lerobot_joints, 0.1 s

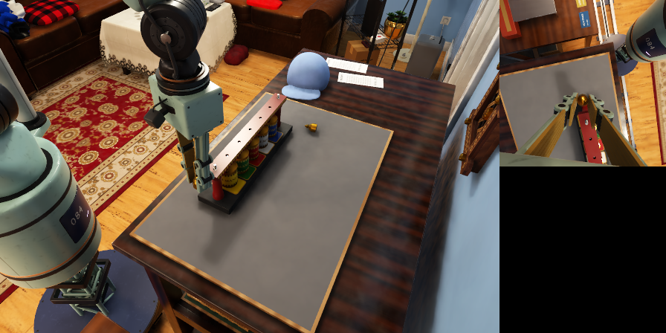R joints 7 17 136 -1 27 -47, 509 -59 166, 0 -1 -100, -66 75 -1, 27. Torso joints 186. Camera 622 -562 707, 0 70 -71, 100 0 0
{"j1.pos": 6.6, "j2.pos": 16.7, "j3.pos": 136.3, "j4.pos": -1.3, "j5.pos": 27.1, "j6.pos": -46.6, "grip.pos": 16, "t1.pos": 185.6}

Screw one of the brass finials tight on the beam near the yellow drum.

{"j1.pos": 5.3, "j2.pos": 16.2, "j3.pos": 135.0, "j4.pos": -0.2, "j5.pos": 29.0, "j6.pos": -55.2, "grip.pos": 11, "t1.pos": 185.6}
